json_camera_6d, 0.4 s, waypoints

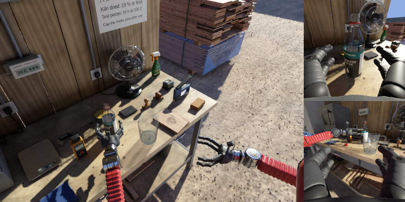R 239 242 942, -98 -13 16, 20 -62 75, 110, tips 18 -63 147, 18 63 147, -18 63 147, -18 -63 146. L -233 138 1045, -22 -62 75, 98 -14 17, 102, tips 18 59 146, 18 -59 146, -18 -59 146, -18 59 146. Camera 1822, 0 -77 -64
{"right": {"position": [0.239, 0.242, 0.942], "rotation": [0.002, -0.770, -0.638, 0.203, -0.624, 0.754], "gripper": 0.110, "thumb": [0.018, -0.063, 0.147], "index": [0.018, 0.063, 0.147], "middle": [-0.018, 0.063, 0.147], "ring": [-0.018, -0.063, 0.146]}, "left": {"position": [-0.233, 0.138, 1.045], "rotation": [0.003, -0.771, -0.637, 0.976, -0.137, 0.170], "gripper": 0.102, "thumb": [0.018, 0.059, 0.146], "index": [0.018, -0.059, 0.146], "middle": [-0.018, -0.059, 0.146], "ring": [-0.018, 0.059, 0.146]}}

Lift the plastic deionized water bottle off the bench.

{"right": {"position": [0.239, 0.242, 0.942], "rotation": [0.003, -0.770, -0.638, 0.203, -0.624, 0.754], "gripper": 0.110, "thumb": [0.018, -0.063, 0.147], "index": [0.018, 0.064, 0.147], "middle": [-0.018, 0.064, 0.147], "ring": [-0.018, -0.064, 0.147]}, "left": {"position": [-0.244, 0.113, 1.090], "rotation": [0.003, -0.772, -0.636, 0.976, -0.137, 0.170], "gripper": 0.085, "thumb": [0.018, 0.050, 0.147], "index": [0.018, -0.042, 0.147], "middle": [-0.018, -0.042, 0.147], "ring": [-0.018, 0.042, 0.147]}}
